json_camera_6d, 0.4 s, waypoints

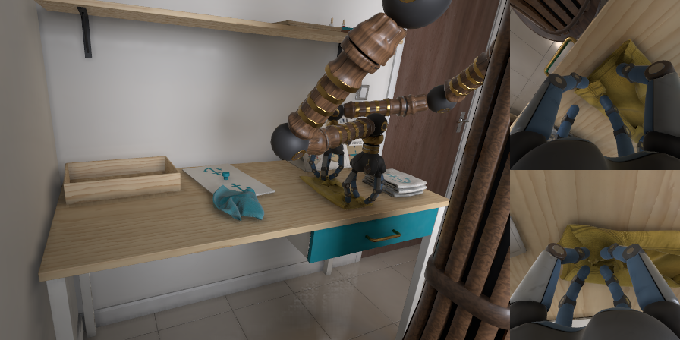R 312 21 1431, -7 95 32, -34 28 -90, 35, tips 0 -28 179, 27 0 179, 0 27 179, -28 0 179. L 414 103 1238, -6 94 32, -91 8 -41, 110, tips 0 65 179, 29 0 179, 0 -64 179, -27 0 179. Base. Camera 498, 7 -95 -32
{"right": {"position": [0.312, 0.021, 1.431], "rotation": [0.936, 0.170, -0.307, -0.345, 0.278, -0.897], "gripper": 0.035, "thumb": [0.000, -0.028, 0.179], "index": [0.027, 0.000, 0.179], "middle": [0.000, 0.027, 0.179], "ring": [-0.028, 0.000, 0.179]}, "left": {"position": [0.414, 0.103, 1.238], "rotation": [0.408, 0.318, -0.856, -0.911, 0.079, -0.405], "gripper": 0.110, "thumb": [0.000, 0.065, 0.179], "index": [0.029, 0.000, 0.179], "middle": [0.000, -0.064, 0.179], "ring": [-0.027, 0.000, 0.179]}, "base": [0.000, 0.000, 0.000]}

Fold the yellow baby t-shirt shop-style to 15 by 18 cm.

{"right": {"position": [0.313, 0.019, 1.431], "rotation": [0.936, 0.170, -0.307, -0.345, 0.278, -0.897], "gripper": 0.035, "thumb": [0.000, -0.027, 0.179], "index": [0.028, 0.000, 0.179], "middle": [0.000, 0.027, 0.179], "ring": [-0.028, 0.000, 0.179]}, "left": {"position": [0.415, 0.100, 1.237], "rotation": [0.408, 0.318, -0.856, -0.911, 0.079, -0.406], "gripper": 0.109, "thumb": [0.000, 0.065, 0.179], "index": [0.030, 0.000, 0.179], "middle": [0.000, -0.064, 0.179], "ring": [-0.028, 0.000, 0.179]}, "base": [0.000, 0.000, 0.000]}
